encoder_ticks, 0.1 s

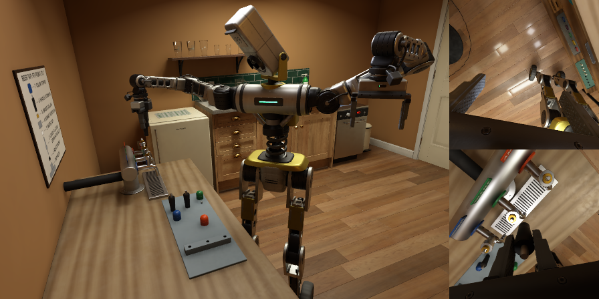R joints 79 123 -69 101 -81 100 -119, 168 -595 313, 0 1 -100, -99 -17 -1, 26. L joints 1 118 19 108 124 -98 26, 330 374 423, 0 0 -100, 0 -100 0, 110. Torso joints 480. Base. Camera 1198 307 641, -85 -40 -34, -41 91 -5
2942,3448,1261,3199,1125,3183,689,26,2056,3396,2269,3280,3454,934,2338,110,480,0,0,2048

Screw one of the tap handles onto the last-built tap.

2895,3455,1277,3069,1123,3178,522,0,2056,3394,2267,3282,3452,935,2339,110,481,0,0,2048
